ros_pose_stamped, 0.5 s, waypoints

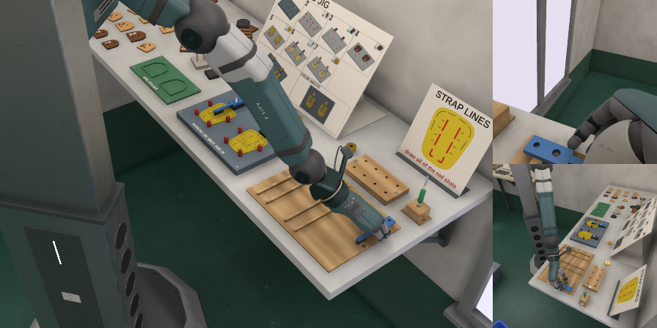R 19 -695 843, 40 -37 -84, -67 -74 0, 16, tips 15 25 124, 15 69 126, 7 44 74. Base. Camera -896 -583 1823, 72 15 -67, 21 -98 2
pose: {position: {x: 0.0189, y: -0.6955, z: 0.8426}, orientation: {x: 0.894, y: -0.345, z: 0.266, w: 0.103}}
gripper: {position: 0.0163}
thumb: {thumb_x: 0.0150, thumb_y: 0.0252, thumb_z: 0.1244}
index: {index_x: 0.0152, index_y: 0.0691, index_z: 0.1257}
middle: {middle_x: 0.0067, middle_y: 0.0438, middle_z: 0.0741}
base: {forward: 0.0000, left: 0.0000, turn_left: 0.000}

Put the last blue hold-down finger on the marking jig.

pose: {position: {x: 0.0178, y: -0.6959, z: 0.8425}, orientation: {x: 0.894, y: -0.345, z: 0.266, w: 0.105}}
gripper: {position: 0.0075}
thumb: {thumb_x: 0.0150, thumb_y: 0.0302, thumb_z: 0.1243}
index: {index_x: 0.0152, index_y: 0.0621, index_z: 0.1258}
middle: {middle_x: 0.0066, middle_y: 0.0438, middle_z: 0.0743}
base: {forward: -0.0002, left: 0.0000, turn_left: -0.001}
